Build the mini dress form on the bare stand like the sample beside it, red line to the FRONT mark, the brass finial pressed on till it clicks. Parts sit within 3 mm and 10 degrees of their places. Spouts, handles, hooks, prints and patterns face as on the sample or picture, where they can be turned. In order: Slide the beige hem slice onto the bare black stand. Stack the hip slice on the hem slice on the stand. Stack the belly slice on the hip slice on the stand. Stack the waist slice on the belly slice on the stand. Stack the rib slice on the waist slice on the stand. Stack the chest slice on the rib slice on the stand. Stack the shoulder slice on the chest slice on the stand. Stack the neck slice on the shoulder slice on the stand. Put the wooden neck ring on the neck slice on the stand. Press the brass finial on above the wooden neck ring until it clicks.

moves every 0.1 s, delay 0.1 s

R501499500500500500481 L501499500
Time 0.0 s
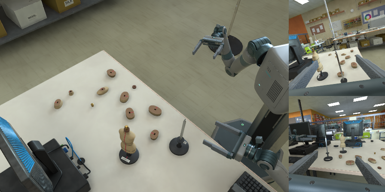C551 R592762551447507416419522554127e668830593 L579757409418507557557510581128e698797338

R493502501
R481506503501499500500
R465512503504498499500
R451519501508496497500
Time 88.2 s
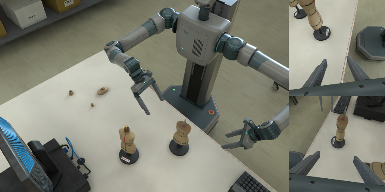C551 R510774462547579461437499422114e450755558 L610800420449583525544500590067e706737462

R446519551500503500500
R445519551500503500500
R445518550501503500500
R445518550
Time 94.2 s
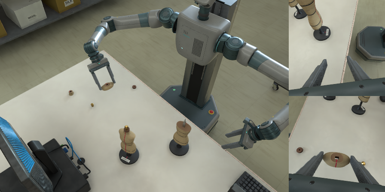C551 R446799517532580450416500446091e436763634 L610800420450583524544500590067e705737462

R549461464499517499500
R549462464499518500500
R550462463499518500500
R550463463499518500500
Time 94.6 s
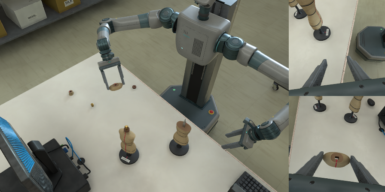C551 R462787505521580444407499463091e434761624 L610800420450583524544500590067e705737462

R550464462499518499500
R550466462499518499500
R551467462499518499500
R551468463500518500500
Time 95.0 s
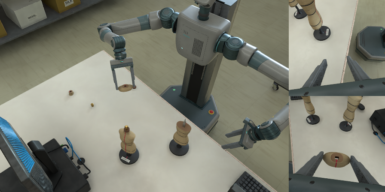C551 R478776492510580440402500483091e434758603 L610800420450583524544500590067e705737462

R552469463500518500500
R552470463500518500500
R552471462499518500500e527473413
R552472462499518500500e533470415
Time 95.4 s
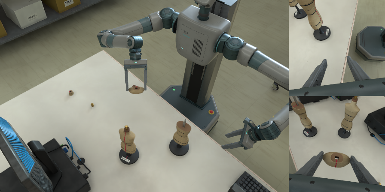C551 R493768482500580440400500500091e439752576 L610800420450583524544500590067e705737462

R553473462499518500500e538466418
R554475463499518500500e541455425
R554476463499518500500e546444431
R554477463499518500500e550430439
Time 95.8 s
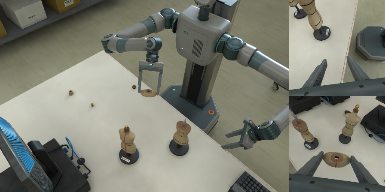C551 R510760469488580441402500520091e452738551 L610800420450583525544500590067e706737462

R554478463499518500500e556430444
R554480463499518500500e562432449
R554481462499518500500e569444451
R555482462499517500500e574451455
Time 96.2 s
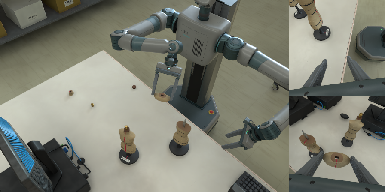C551 R528754457476580445408499540091e471716534 L610800420450583524544500590067e706737462

R555483462499516500500e578457460
R554485464499514500500e577464466
R552486466499511500500e574466474
R543489471e561476481
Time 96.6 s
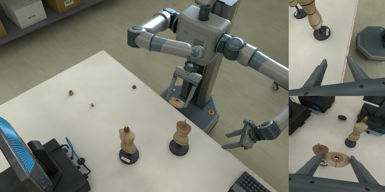C551 R547749443466580450417499556091e496703522 L610800420450583524544500590067e706737462

R533491478
R520494487499501499500
hold
hold
